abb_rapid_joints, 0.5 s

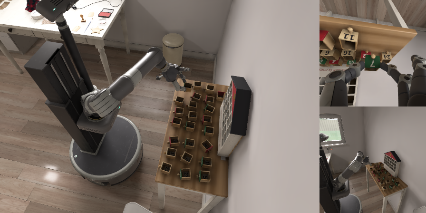R joints 46 45 107 120 -105 79 -31, 564 242 98, 63 12 -77, -14 99 4, 41, tips 0 -34 176, 30 109 169, 0 30 178, -30 110 169. Torso joints 464. Base. Camera 627 -616 1050, -14 56 -81, 97 24 -1
MoveAbsJ [46.4,45.3,107.0,120.1,-105.3,78.7,-31.3], vmax, fine, tool0;
g_MoveTo 40.6;
Set_thumb [0.0,-33.7,175.8];
Set_index [30.3,108.8,169.0];
Set_middle [0.0,30.2,178.0];
Set_ring [-30.3,109.5,169.1];
Set_torso [464.2];
Set_base [0.0,0.0,0.0];

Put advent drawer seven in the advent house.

MoveAbsJ [48.3,48.0,105.8,106.2,-101.2,77.6,-50.9], vmax, fine, tool0;
g_MoveTo 25.6;
Set_thumb [0.0,-30.4,175.0];
Set_index [30.3,108.3,169.3];
Set_middle [0.0,24.9,176.8];
Set_ring [-30.3,114.7,164.9];
